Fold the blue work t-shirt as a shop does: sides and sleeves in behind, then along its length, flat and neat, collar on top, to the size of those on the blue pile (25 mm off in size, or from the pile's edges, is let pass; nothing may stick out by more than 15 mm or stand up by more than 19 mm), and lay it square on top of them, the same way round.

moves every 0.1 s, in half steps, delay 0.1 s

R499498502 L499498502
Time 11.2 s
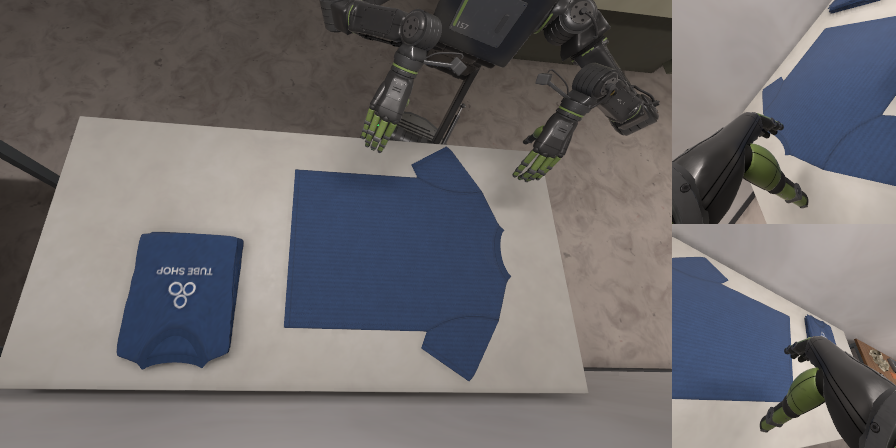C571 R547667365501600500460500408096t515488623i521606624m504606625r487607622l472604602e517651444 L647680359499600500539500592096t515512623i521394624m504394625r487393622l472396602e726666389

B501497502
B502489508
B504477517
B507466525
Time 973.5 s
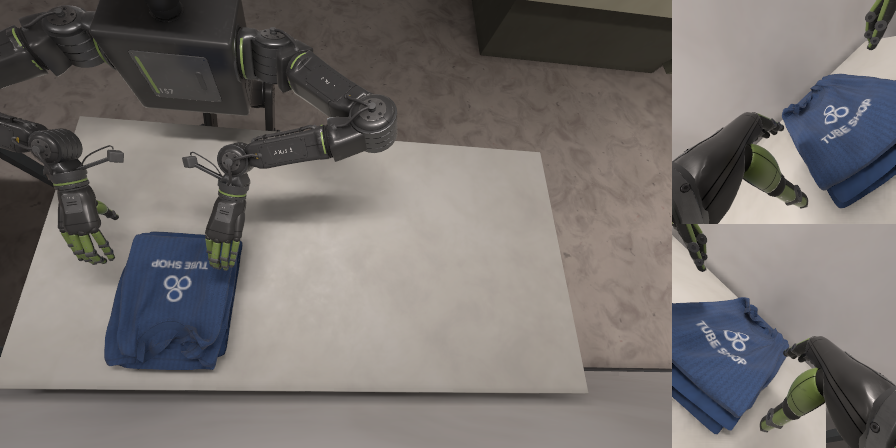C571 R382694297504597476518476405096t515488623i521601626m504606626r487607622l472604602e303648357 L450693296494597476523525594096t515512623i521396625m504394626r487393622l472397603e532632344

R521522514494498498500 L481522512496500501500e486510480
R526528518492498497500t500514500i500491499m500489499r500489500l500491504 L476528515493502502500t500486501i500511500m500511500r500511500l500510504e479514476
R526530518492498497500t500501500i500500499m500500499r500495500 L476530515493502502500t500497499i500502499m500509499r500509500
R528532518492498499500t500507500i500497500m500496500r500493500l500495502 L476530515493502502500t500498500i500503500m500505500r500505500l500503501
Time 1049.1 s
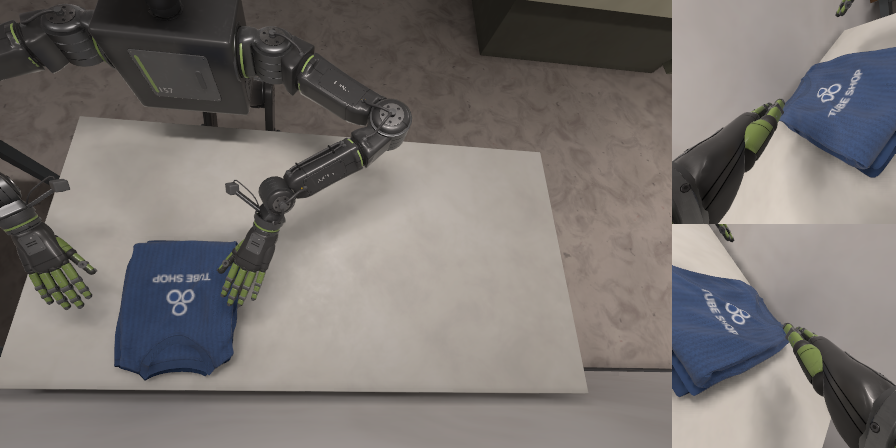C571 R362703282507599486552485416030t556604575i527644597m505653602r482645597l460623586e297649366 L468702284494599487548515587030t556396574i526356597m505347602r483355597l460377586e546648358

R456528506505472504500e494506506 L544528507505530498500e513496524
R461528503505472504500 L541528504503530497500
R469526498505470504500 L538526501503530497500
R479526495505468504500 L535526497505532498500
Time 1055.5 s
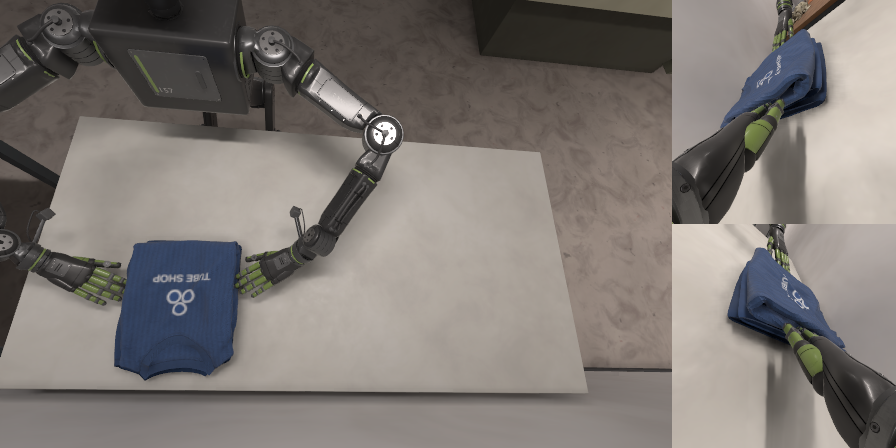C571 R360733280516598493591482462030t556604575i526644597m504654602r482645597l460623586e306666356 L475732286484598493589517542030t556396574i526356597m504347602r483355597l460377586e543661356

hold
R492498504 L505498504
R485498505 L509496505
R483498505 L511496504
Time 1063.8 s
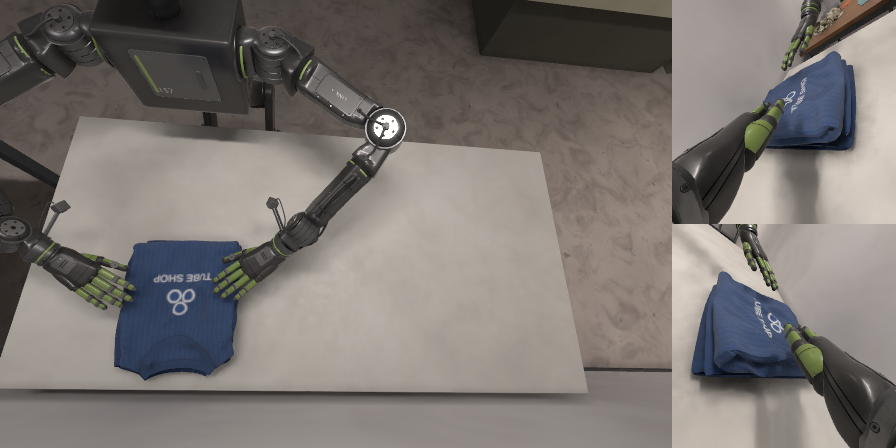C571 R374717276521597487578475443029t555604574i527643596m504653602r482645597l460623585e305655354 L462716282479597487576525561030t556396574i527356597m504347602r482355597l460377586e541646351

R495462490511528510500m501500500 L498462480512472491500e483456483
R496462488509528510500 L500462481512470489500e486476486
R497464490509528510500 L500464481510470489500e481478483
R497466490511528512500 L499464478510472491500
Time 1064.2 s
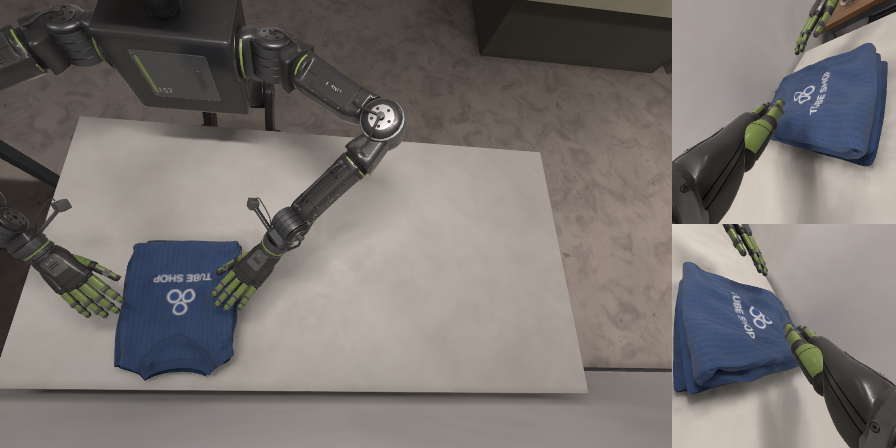C571 R373710274513599491568485428029t555604574i527643596m505653602r482645597l460623585e307642352 L463709279488599491564515575030t556396574i527356597m504347602r482355597l460377586e537638348

R495466490511528512500 L500464481510474491500
R495468490507526509500 L500466483510476491500
R496470492508522507500 L499470485507478492500
R496474492508520507500 L500474487506480494500
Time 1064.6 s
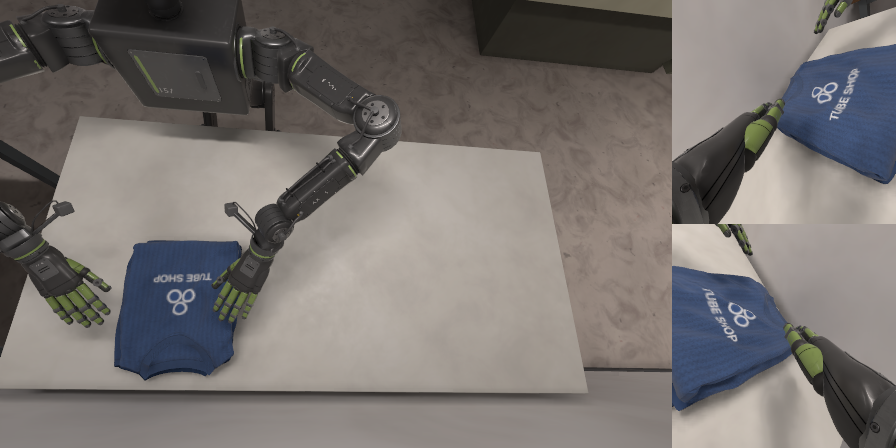C571 R371704272504600496553495415029t555604574i527643596m505653602r482645597l460623585e311634349 L463703274496600497549505587030t556396574i527356597m504347602r482355597l460377586e533633344

R498480495506516506500 L500480489506484494500
R499488497 L499488496
R500494500499502502500 L500494500501498498500
R501498503
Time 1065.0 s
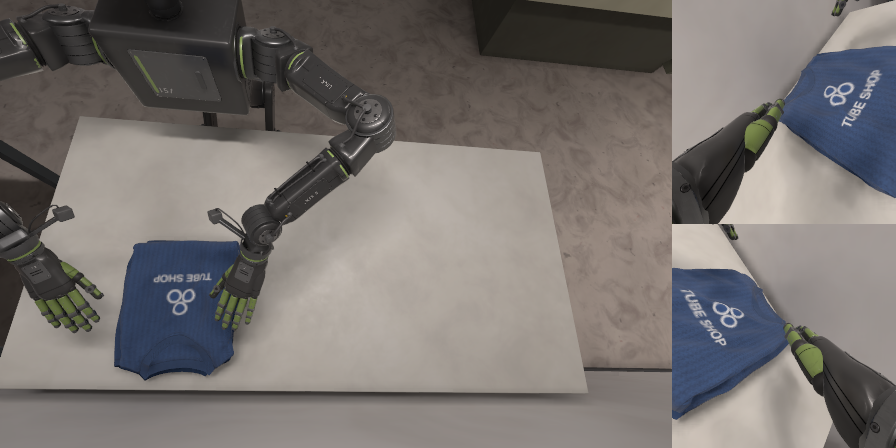C571 R371700270500600500544500410029t555604574i527643596m505653602r482645597l460623585e313631348 L463699272500600500541500591030t556396574i527356597m504347602r482355597l460377586e530630342

R501498504500500500500
R501498503
hold
hold
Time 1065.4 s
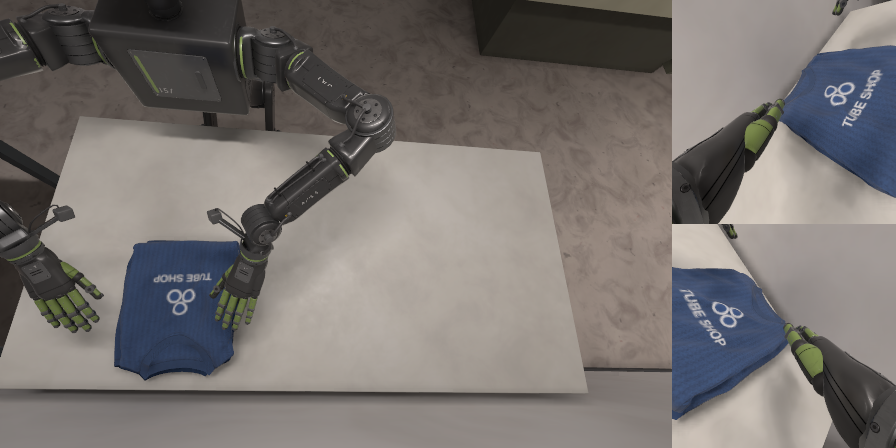C571 R371700270500600500544500410029t555604574i527643596m505653602r482645597l460623585e313631348 L463699272500600500540500591030t556396574i527356597m504347602r482355597l460377586e530630342

hold
R490506503499494497500 L499506496497504501500
R480516503495486496500 L498514489497510503500
R473524503496482494500 L495518483494512504500
R471526503496478494500 L493520483494514504500
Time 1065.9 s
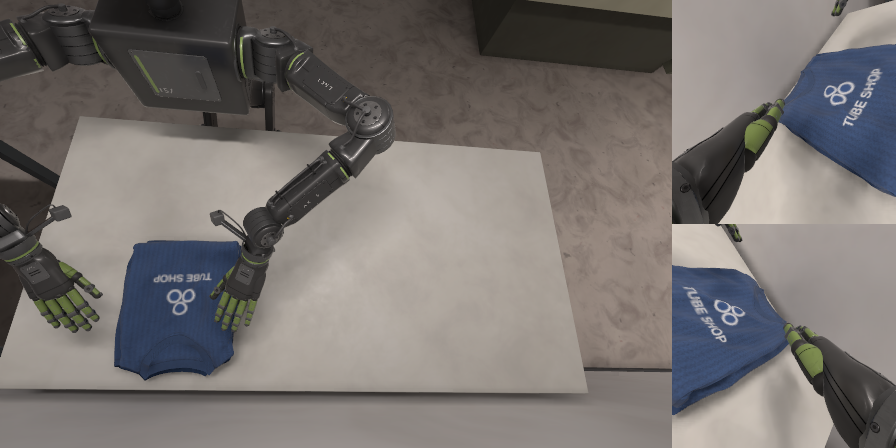C571 R368703271502600498550497414029t555604574i527643596m505653602r482645597l460623585e309636350 L463702270499600498545502589030t556396574i527356597m504347602r482355597l460377586e530633341

R471528503494476492500 L494522481494516506500
R470530502494476492500 L495524479494516506500
R467530503492474493500 L497524478492516506500
R467530503493472491500 L495526477492518506500
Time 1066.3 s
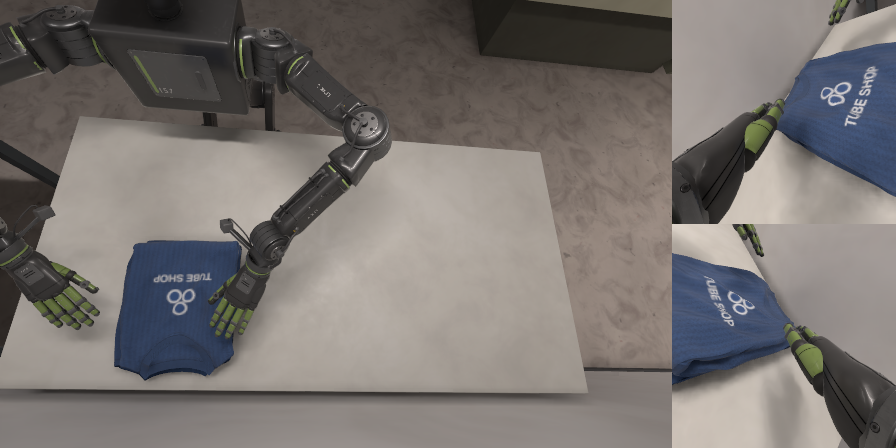C571 R362710270508600495565491424029t555604574i527643596m505653602r482645597l460623585e305646354 L461707265494600494555508583030t556396574i527356597m504347602r482355597l460377586e529638339

R469532504493470491500 L495526479494520506500
R470532502493468491500e503546499 L497526480493520508500
R471532503493468491500 L498526480491520507500
R476530502491468490500 L500528481489520507500
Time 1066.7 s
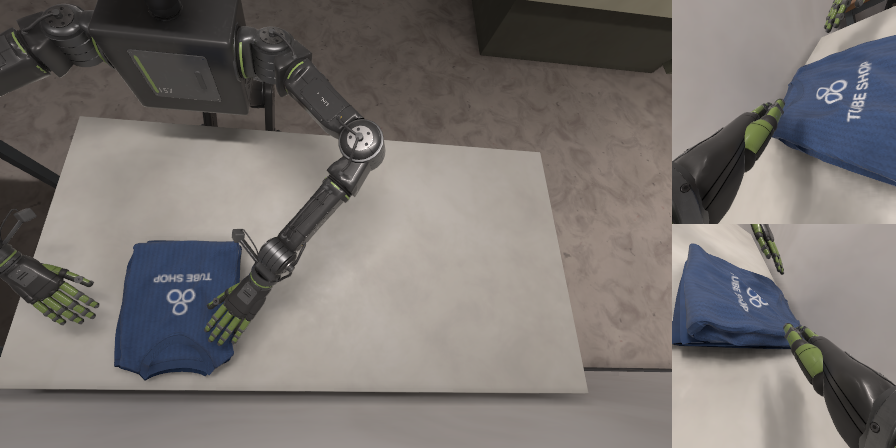C571 R355717271517598493579482442029t555604574i527643596m505653602r482645597l460623585e305656355 L460713260488599491566515573030t556396574i527356597m504347602r482355597l460377586e528648337

R480530503491466490500 L499528485489522507500
R482526502491464490500 L500526489491524507500
R489522502491464490500 L502524494491524507500
R493520502491468490500e540544465 L503522497489520507500
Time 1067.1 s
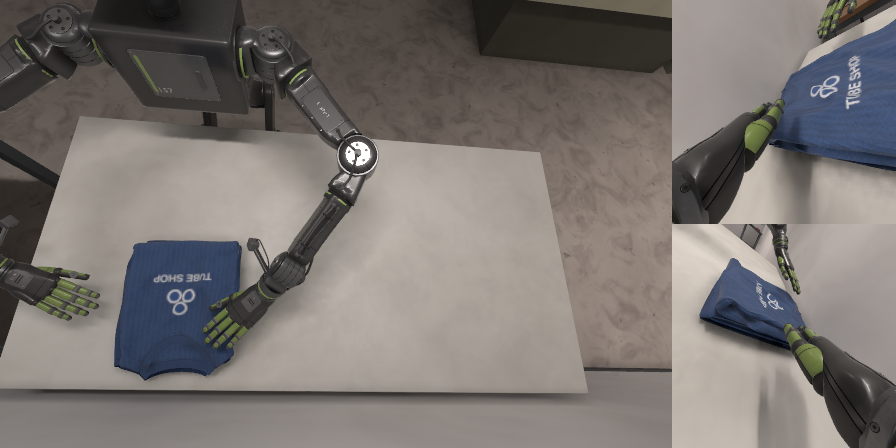C571 R350723271527596492590472466029t555604574i527643596m505653602r482645597l460623585e310666351 L459719256480597487577524560030t556396574i527356597m504347602r482355597l460377586e527662338

R497518501496480494500e534538476 L502520501492512504500
R499518502e521524488 L499520502
R501514503 L499518502500502500500
R501516503 L501518503
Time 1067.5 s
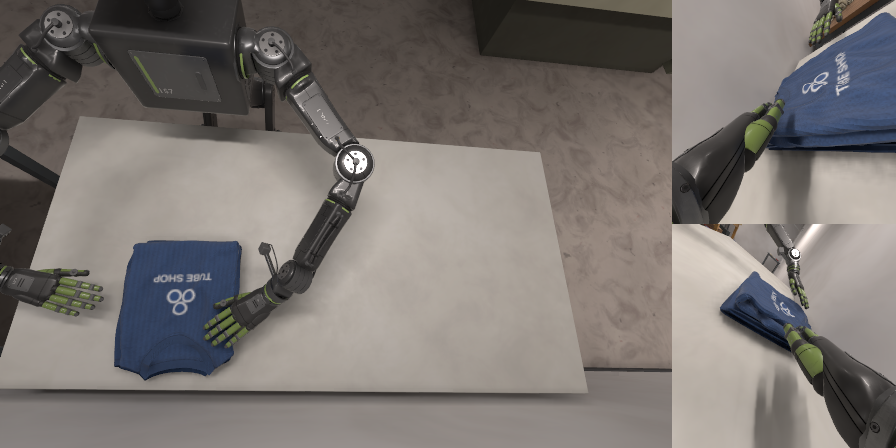C571 R350728271532595492592467478029t555604574i527643596m505653602r482645597l460623585e314672348 L459724255477596485580528553030t556396574i527356597m504347602r482355597l460377586e526667338

R504514501 L501516503
R504512501 L499516502
R503510503 L499514502
R505508504 L501512503
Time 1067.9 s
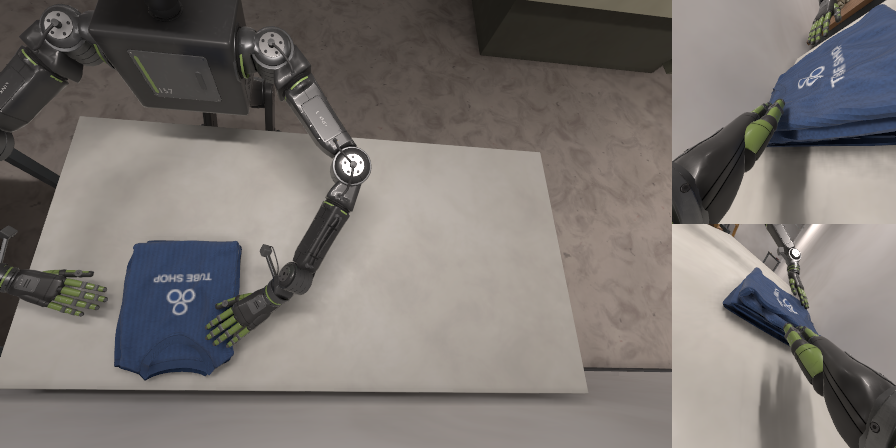C571 R350731271531595493592468477029t555604574i527643596m505653602r482645597l460623585e315673347 L459728255476596485581528552030t556396574i527356597m504347602r482355597l460377586e524670338

R506508502 L501510503
R508506503 L501510503
R508504503 L501510503e493500495
R508502501 L501508503e495496496
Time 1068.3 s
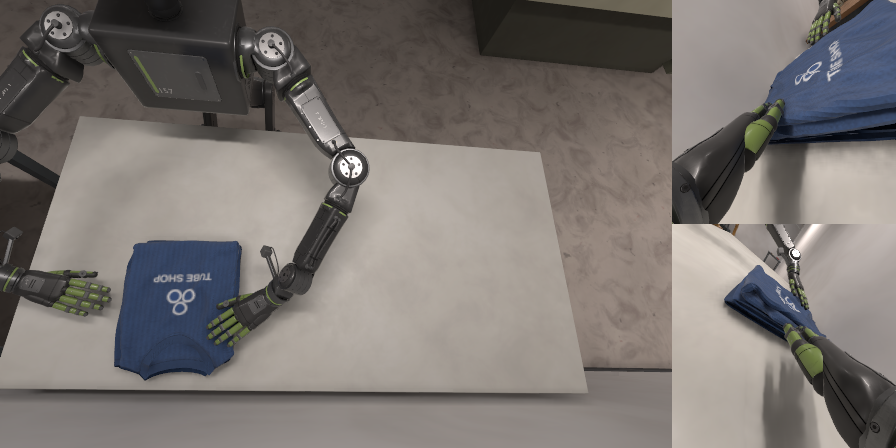C571 R351734271531595493592468477029t555604574i527643596m505653602r482645597l460623585e316674347 L459731255476596485580528552030t556396574i527356597m504346602r482355597l460377586e524671338

R510502501 L500504500r500501501e494502498
R509502503 L499506502e492510497
R509500503 L501506503m500501500
R509498503 L501506503
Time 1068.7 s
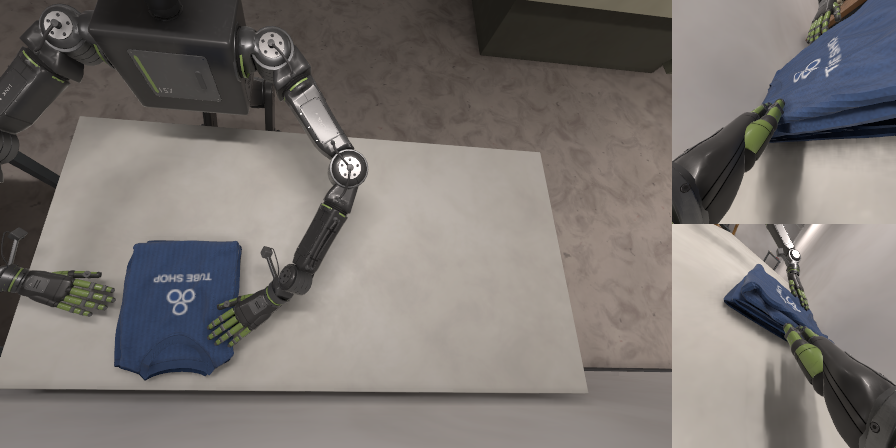C571 R353734271531595492592468477029t555604574i527643596m505653602r482645597l460623585e316675347 L459732255476596485580528552030t556396574i527356597m504346602r482355597l460377586e523672338

hold
hold
Li500501500r500502502
Lm500501502
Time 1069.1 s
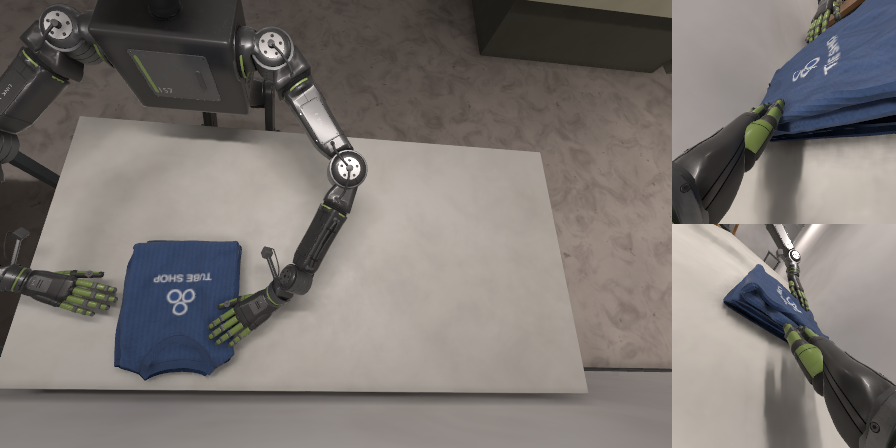C571 R354734271531595493592468477029t555604574i527643596m505653602r482645597l460623585e316675347 L459733255476596484580529552030t556396574i527356597m504346601r482354597l460377586e523672338

hold
hold
Li500500501m500502502r500502502
R504498501
R510498501
